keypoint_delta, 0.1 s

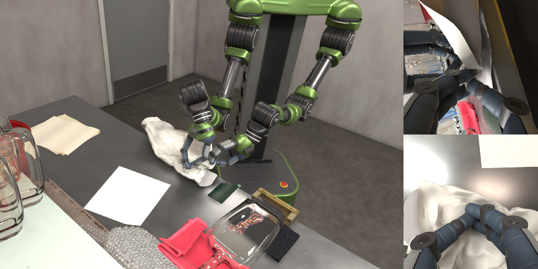R 6 609 747, -28 88 -38, -92 -13 38, 0, tips 0 -2 144, 12 2 146, -12 7 147. L 84 605 766, -86 31 -41, 37 92 -8, 0, tips 0 1 145, 12 -4 147, -12 -6 148. Camera 1403, 4 55 84, 100 -7 0

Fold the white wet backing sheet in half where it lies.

R508502507500499496492498501t500515492i500487493m500486493 L506507504494485498497485500t500485492i500516492m500517492
